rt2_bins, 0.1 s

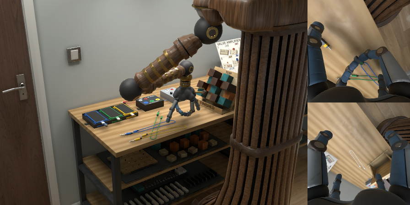R 411 -497 283, 0 0 -100, 0 100 0, 195, tips 0 -110 179, 109 0 179, 0 109 179, -109 0 179. L 354 153 35, 1 3 -100, -99 -15 -1, 8, tips 0 13 163, 128 0 170, 0 -15 163, -123 0 173. Base. Camera -1158 1356 938, 77 -51 -39, -55 -83 -1

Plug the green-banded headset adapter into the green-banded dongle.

0 128 128 128 128 128 128 0 128 128 128 128 128 128 128 128 128 128 128 128 135 145 129 128 126 104 249 128 129 128 129 128 128 128 128 128 126 128 127 128 128 128
